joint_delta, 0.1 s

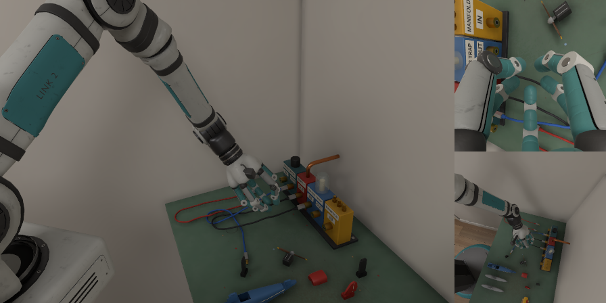R joints 12 48 102 -60 42 -35, 567 -258 115, -4 -59 -81, 27 77 -58, 28, tips 0 -22 147, 21 -7 147, 13 18 147, -13 18 147, -21 -7 147. Torso joints 794. Base. Camera -115 -428 662, 81 33 -48, 32 -94 -9

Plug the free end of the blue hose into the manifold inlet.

R508499477627531488499t500500500i500500500m500500500r500499500l500500500 B500500500
